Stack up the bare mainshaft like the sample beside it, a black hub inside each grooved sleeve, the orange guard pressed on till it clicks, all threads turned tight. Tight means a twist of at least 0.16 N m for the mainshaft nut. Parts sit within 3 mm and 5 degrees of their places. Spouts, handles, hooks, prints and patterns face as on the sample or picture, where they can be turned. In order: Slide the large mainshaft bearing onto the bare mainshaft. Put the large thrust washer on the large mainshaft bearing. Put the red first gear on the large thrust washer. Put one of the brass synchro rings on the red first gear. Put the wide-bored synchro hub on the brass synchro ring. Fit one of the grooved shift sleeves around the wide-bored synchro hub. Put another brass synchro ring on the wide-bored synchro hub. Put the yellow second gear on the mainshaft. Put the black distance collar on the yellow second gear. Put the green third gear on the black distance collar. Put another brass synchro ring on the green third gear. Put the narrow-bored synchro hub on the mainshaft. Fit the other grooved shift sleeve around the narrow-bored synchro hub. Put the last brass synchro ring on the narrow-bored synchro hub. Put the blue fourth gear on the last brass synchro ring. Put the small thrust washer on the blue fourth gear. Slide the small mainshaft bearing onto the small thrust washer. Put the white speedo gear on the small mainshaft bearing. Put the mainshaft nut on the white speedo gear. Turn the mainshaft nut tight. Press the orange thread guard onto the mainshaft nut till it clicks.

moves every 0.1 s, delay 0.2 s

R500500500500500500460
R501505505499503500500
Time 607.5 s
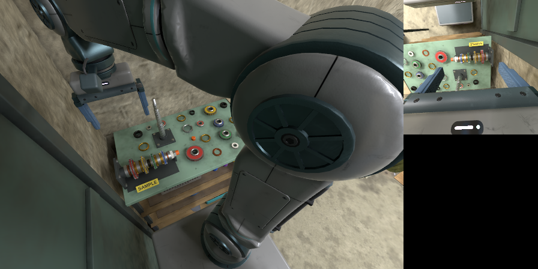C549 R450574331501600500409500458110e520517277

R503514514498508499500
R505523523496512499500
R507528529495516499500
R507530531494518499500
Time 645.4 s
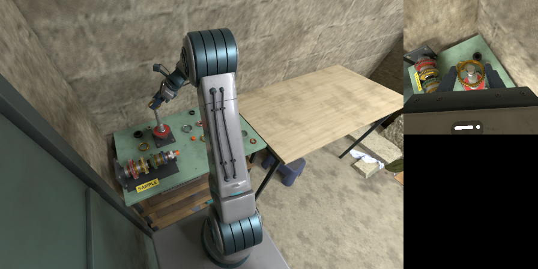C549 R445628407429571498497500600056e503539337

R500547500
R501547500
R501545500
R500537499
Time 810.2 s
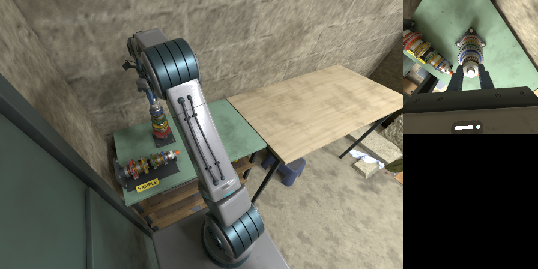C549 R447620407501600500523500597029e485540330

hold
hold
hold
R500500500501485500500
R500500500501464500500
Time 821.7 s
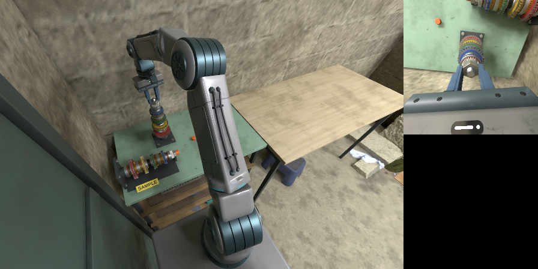C549 R447621407501600500410501457029e496541337

R500500500500551501500
R500500500500550501500
R500500500500550501500
R500500500500551501500
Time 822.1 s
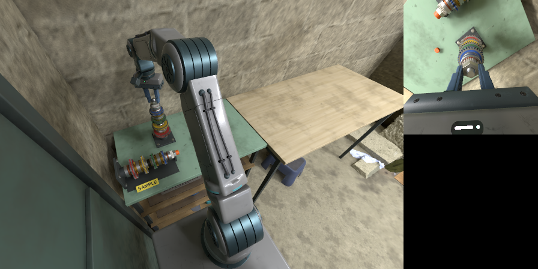C549 R447621407501600499405501531029e492540334

R500500500501551501500
R500500500501543501500
R500500500501530501500
R500500500501521501500
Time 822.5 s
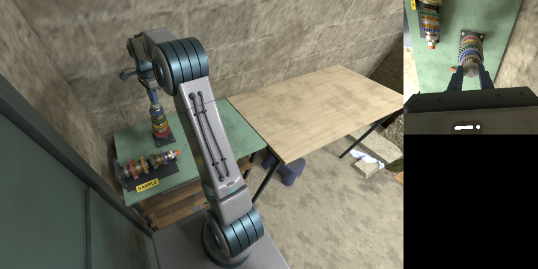C549 R447621407501600499451501587029e488540332

R500500500501519501500
R500500500501519501500
R500500500501519500500
R500500500501514500500
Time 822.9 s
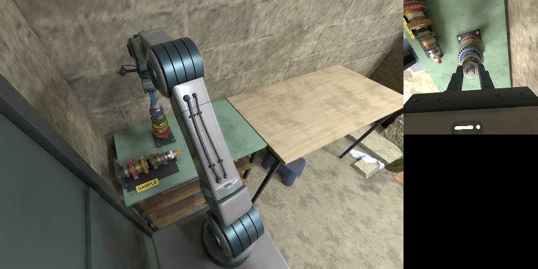C549 R447621407501600499482501598029e486540331

hold
R500500500500500500500
hold
hold
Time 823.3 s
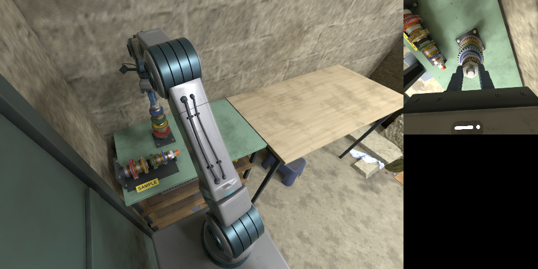C549 R447621407501600500495500600029e486540331

hold
hold
R500500500500500500513
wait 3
R501500500
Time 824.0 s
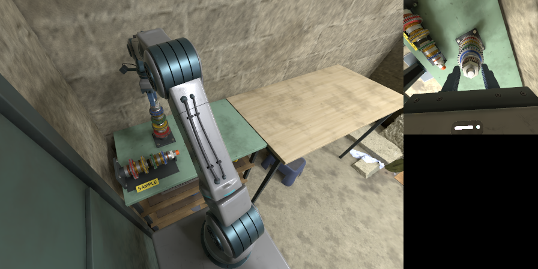C549 R447621407501600500495500600042e486540331

R511499500500497500500
R526499501500494501500
R538507501500490501500
R544519501501487500500
R539532500500486500500
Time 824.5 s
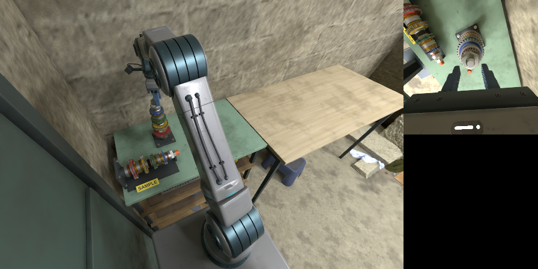C549 R456622407500600500486500599042e491538330

R532542499500487500500
R527548498500487500500
R525549497500487499500
R524548498500488499500
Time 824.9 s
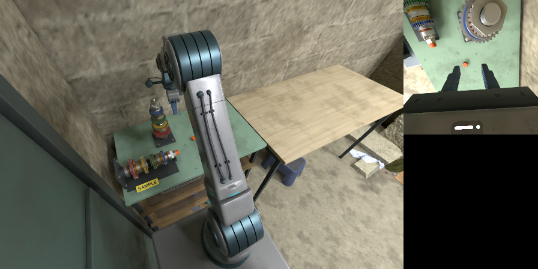C549 R471639407500600500467500594042e496538333

R524549498500488500500
R524549498501488500500
R524548497501488500500
R521543497500489500500
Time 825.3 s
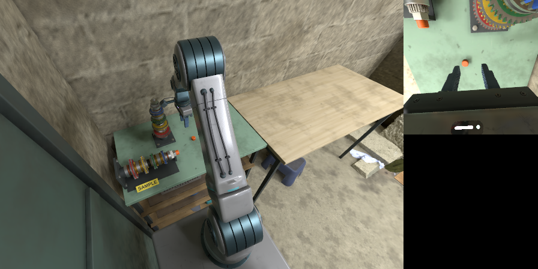C549 R482660405500600500450500586042e499543340

R517535499500491500500
R511521499500495500500
R504508499
hold
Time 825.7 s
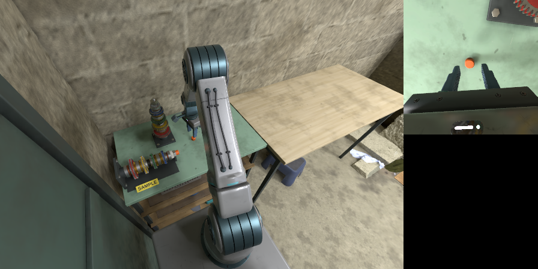C549 R489675404500600500439500579042e502549347

hold
R501509501501500500494e503505505
R501518502
R501520502
